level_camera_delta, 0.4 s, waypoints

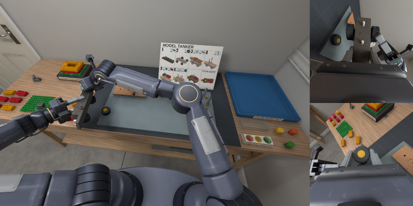R -333 473 473, -67 67 32, 61 25 75, 52. L -351 510 398, 66 25 70, 18 -97 18, 46. Base. Camera 1501, 0 79 61, 100 0 0

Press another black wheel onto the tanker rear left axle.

R499514497498500498490 L503486503512501497490 B500500500
